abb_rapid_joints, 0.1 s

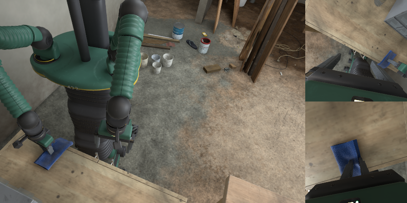R joints 6 54 33 106 -50 38 74, 457 -58 869, -1 -3 -100, -27 -96 3, 23. L joints 43 26 33 105 -7 54 -3, 467 282 1063, 1 -14 -99, 9 -99 14, 110. Torso joints 710. Base. Camera 824 449 1807, -64 -6 -77, -18 98 7
T_ROB_R: MoveAbsJ [5.9,53.8,32.9,105.6,-49.5,37.6,74.2], vmax, fine, tool0;
T_ROB_R: g_MoveTo 22.7;
T_ROB_L: MoveAbsJ [43.3,25.7,33.3,105.0,-7.5,54.3,-3.0], vmax, fine, tool0;
T_ROB_L: g_MoveTo 110.0;
Set_torso [709.5];
Set_base [0.0,0.0,0.0];

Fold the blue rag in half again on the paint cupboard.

T_ROB_R: MoveAbsJ [5.3,54.2,32.9,105.0,-49.4,37.8,74.3], vmax, fine, tool0;
T_ROB_R: g_MoveTo 16.8;
T_ROB_L: MoveAbsJ [43.3,25.8,33.3,104.9,-7.5,54.3,-3.0], vmax, fine, tool0;
